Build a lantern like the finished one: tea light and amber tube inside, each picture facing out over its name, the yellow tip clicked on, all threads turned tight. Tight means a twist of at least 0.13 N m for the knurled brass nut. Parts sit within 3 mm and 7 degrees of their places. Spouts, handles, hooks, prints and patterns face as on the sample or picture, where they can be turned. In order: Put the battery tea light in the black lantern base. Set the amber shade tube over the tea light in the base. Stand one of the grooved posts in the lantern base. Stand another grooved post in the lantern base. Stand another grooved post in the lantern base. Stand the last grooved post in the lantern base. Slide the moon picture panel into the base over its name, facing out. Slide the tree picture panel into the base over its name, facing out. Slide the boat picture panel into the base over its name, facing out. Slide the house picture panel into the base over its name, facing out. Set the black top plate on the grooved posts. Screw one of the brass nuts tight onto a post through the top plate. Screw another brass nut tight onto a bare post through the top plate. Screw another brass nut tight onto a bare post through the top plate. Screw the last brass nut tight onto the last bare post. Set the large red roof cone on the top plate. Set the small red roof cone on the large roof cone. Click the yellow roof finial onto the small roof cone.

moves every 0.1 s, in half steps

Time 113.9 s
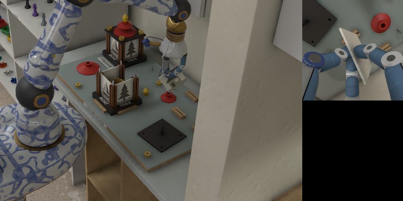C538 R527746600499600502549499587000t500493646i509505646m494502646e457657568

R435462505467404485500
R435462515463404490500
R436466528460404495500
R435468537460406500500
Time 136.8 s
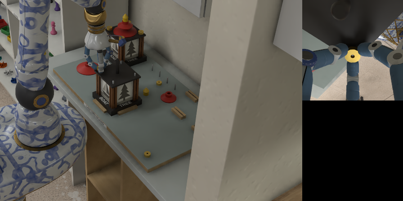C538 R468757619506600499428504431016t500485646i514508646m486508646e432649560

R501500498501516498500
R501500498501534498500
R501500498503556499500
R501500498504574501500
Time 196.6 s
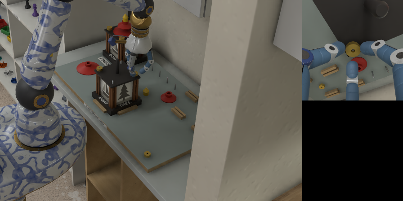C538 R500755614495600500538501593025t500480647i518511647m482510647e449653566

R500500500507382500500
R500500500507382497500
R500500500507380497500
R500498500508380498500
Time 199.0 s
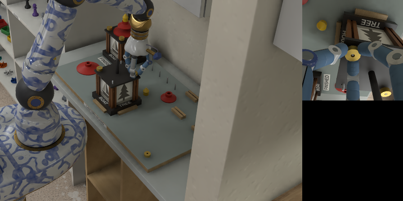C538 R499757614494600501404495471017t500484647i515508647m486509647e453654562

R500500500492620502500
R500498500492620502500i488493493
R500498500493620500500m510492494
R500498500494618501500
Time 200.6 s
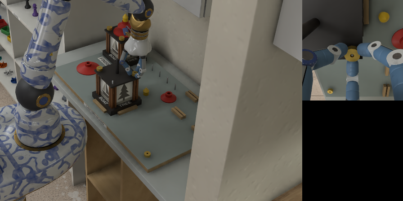C538 R499757614495600500599505490016t500484647i514508646m486508646e448654569

R498498499493618500500
R499498502492618502500
R499498502493620503500
R500498500494620501500
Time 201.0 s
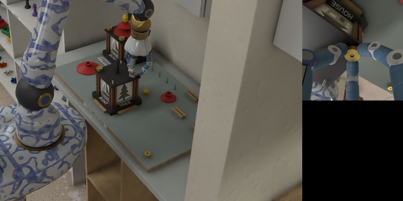C538 R499757614494600500557504418016t500484647i514508646m486508646e447654570

R498498499493618500500
R498498499492618502500
R500498500492620502500
R500498500493618500500
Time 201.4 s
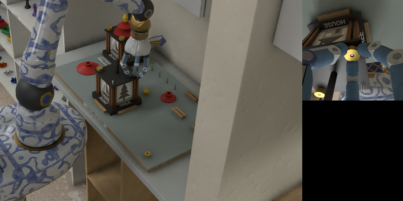C538 R499757614495600501476499403016t500484647i514508646m486508646e446654572

R500498500494612501500t500511495i490494495m509491495
R500498500497572501500
R500498500497528501500
Rt500509495i492494495m508492495
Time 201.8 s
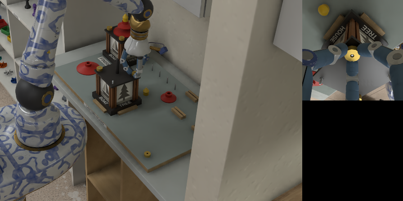C538 R499757614495600501430497429016t500484647i514508646m486508646e445654572

Rt500508496i493495496m506494496
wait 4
R500496500
hold
hold
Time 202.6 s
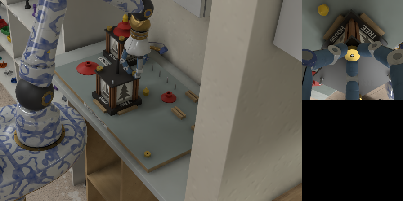C538 R499757614495600501430497429016t500484646i514508646m485508646e445654572

R500496500500490500500t500506497i495496497m505495497
R503494499503474499500t500502499i498499499m502498499
R503488499506440499500t500499500i501500500m500501500
R504486498506404499500t500499500i501500500m499501500
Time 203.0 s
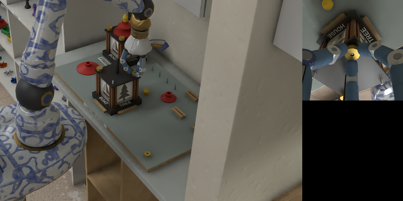C538 R500755614495600501455499411018t500483646i514508646m485508647e445654572

R503490499506384499500t500498500i502501500m499501500
R502496501507382500500t500497500i503502500m497502500
R501498498507382500500
R501498498508382498500t500498500
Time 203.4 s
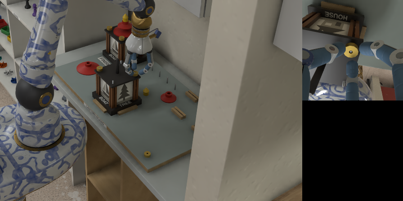C538 R500754614494600501527502404023t500480646i517510646m483509647e446654570

R500500500508380498500
R500500500508380498500
R500500500506380499500
R500500500506382499500
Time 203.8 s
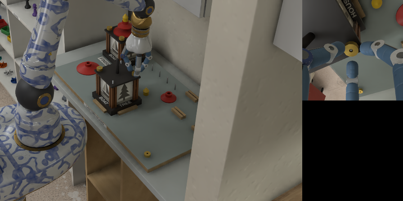C538 R500754614495600500591505458025t500479646i518510646m482510647e447654569

R500500500507382500500
R500500500508380498500
R500500500508380498500
R500500500506382499500
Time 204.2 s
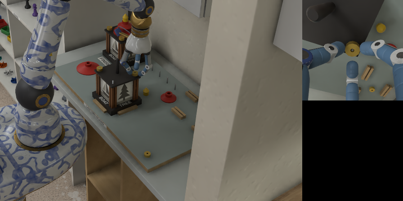C538 R500755614495600501586504551025t500479646i518510646m482510647e448654567

R500500500506382499500
R500500500507380500500
R500498500508380498500
R500498500508382498500
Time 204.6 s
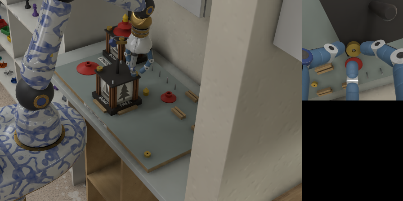C538 R500755614495600501528501596025t500479646i518510646m482510647e449654566

R500500500507382497500
R500500500506380499500
R500500500506380499500
R501500498507382500500
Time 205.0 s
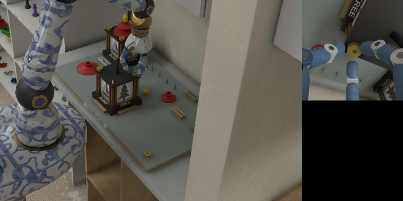C538 R500755614495600500446497584025t500479646i518510646m482510647e450654565

R500500500508382498500
R500500500508380498500
R497502501507380497500
R497506501506380499500
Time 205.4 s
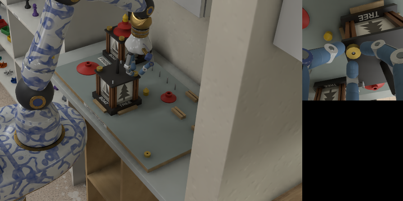C538 R500755614495600501400495503025t500479646i518510646m482510647e452654563

R497508501507382500500
R497508501507390500500
R498506499506430499500
R498502499503472499500
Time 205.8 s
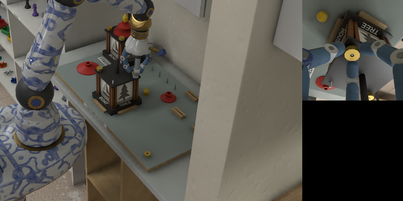C538 R499757614494600501418496443025t500479646i518510646m482510647e454654562

hold
hold
R499500502498504499500t500502500i499499500m503499500
R499500502498508499500t500505500i497498500m505498500
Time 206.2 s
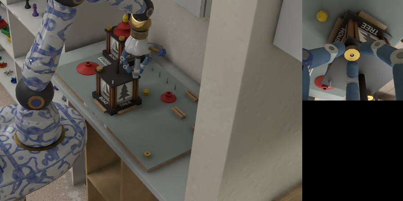C538 R499757614495600501417496444023t500480646i517510646m483510647e453654562

R499500502500514500500
R500500500500524500500t500505500i496498501m505497500
R501500498497560501500t500499500m501499500
R501500498494596501500t500504498i496498498m505497497
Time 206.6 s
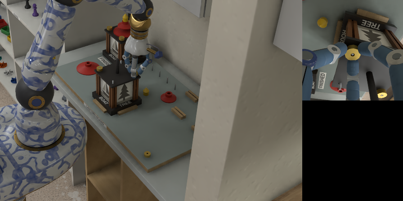C538 R499757614495600501404496472019t500482647i515508648m485509648e453654562

R500500500492614502500t500508496i492496495m509494494
R500500500492618502500t500511495i488494493m513491492
R500500500493620503500i488496494
R500498500494620501500i488496494m511491493
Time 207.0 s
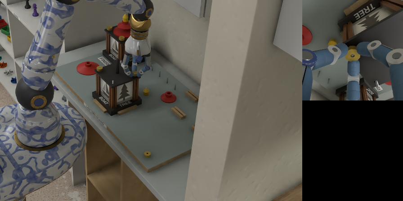C538 R499757614495600501416495554016t500484646i514507646m487509646e451654564

R500498500493618500500
R500498500492618502500m511490493
R500498500493618503500
R500498500493620503500
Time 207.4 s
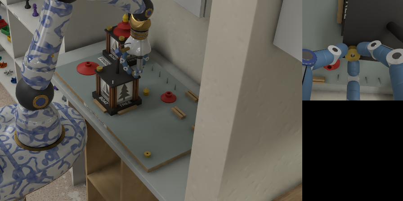C538 R499757614495600501485498599016t500484646i514507646m487509646e450654566

R500498500493620500500
R500498500492620502500i488497494m510490494
R500498500493618503500
R500498500493618503500
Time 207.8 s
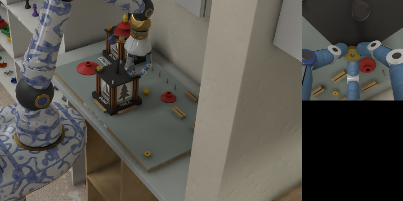C538 R499757614495600500557503582016t500484646i514507646m487509646e449654567

R500498500493620500500
R500498500493620500500
R500498500494620501500
R501498498493618503500
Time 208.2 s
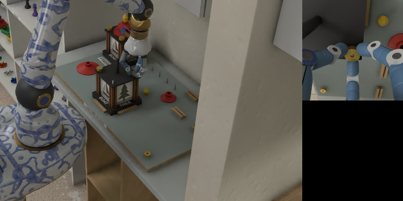C538 R499757614495600501599505511016t500484646i514507646m486508646e448654569

R499498497493618503500
R498498499492618502500
R498498499493620500500i488498495m510490494
R500498500493620500500
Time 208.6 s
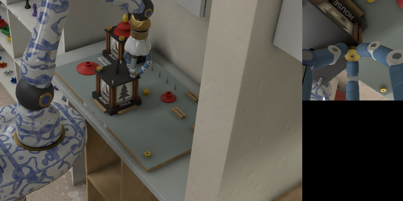C538 R499757614495600500565504424016t500484646i513507646m486508647e447654570

R500498500494618501500
R500498500494618501500
R499498502493620503500
R499498502492620502500
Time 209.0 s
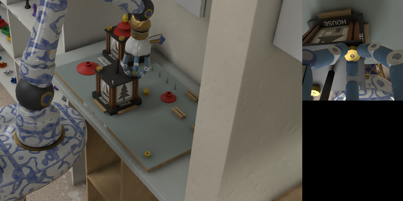C538 R499757614495600501485500401016t500484646i513508646m485508647e445654572

R497498501492618502500m512491493
R497498501493610500500
R498498499497572501500
hold
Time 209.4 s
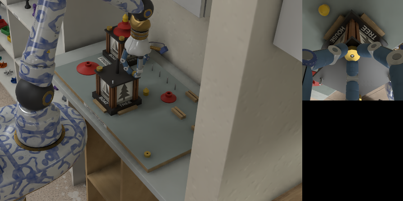C538 R499757614495600501431497428016t500484646i513508646m485508647e444654573

R497498501500506500500
R499498502
hold
R500498500500496500500t500507497i492497496m509493495
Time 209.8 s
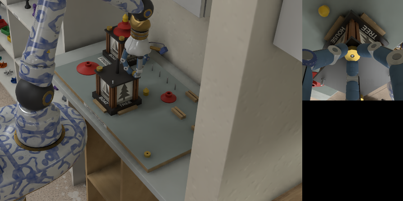C538 R499757614495600501429497430016t500484646i513508646m485508647e444654573

R500496500500488500500t500502499i497499499m503497499
R500494500500474500500t500499500i501500500m499500500
R500490500503440499500t500499500i501501500m499501500
R503488499506404499500t500498500i502501500m499501500
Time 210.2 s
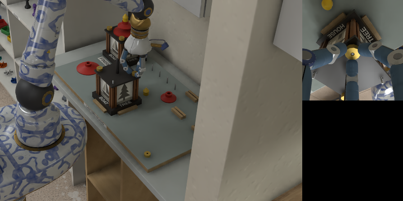C538 R499755614495600500454498411019t500482647i514509646m484508647e444654573

R504490498508386498500t500498500m498502500
R503496499507382500500i502501500
R500498500507380500500t500498500i502501500m498501499
R500500500507380500500i502501500
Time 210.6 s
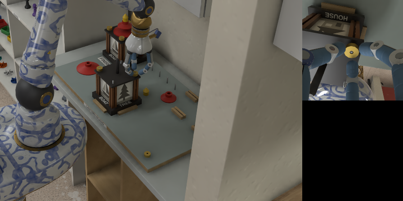C538 R500755614495600501537503407024t500480647i516510646m482510647e446654571

R500500500508380498500
R500500500508382498500
R500500500507382497500
R501500498506382499500
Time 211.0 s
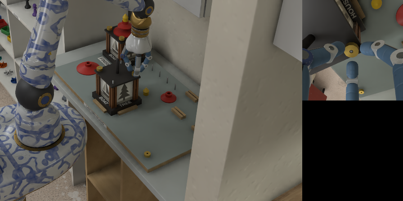C538 R500755614495600501594505467025t500479647i517510646m482510646e446654569

R501500498507380500500
R500500500507380500500
R500500500508382498500
R500500500508382498500
